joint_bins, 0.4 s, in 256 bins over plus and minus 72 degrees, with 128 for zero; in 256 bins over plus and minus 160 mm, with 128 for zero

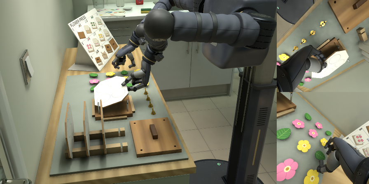R joints 87 81 -114 126 36 -49 69, 448 -335 41, 0 0 -100, 100 -2 0, 29, tips 16 17 107, 16 77 107, 6 43 74, -10 40 66, -22 39 60. L joints 100 6 -117 115 57 -77 -64, 481 -5 104, 94 -1 -35, 35 -5 94, 0, tips 16 -39 124, 24 -55 125, 6 -53 124, -10 -43 56, -22 -42 51. Torso joints 706. Base. Camera 594 1087 635, -13 -88 -46, -99 17 -3

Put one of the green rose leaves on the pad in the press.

129 128 128 129 129 127 128 77 128 128 128 128 128 128 128 128 128 128 128 128 128 128 128 119 129 129 126 121 125 127 0 127 129 129 128 129 128 128 128 128 128 128 128 128 128 128 124 128 128 128
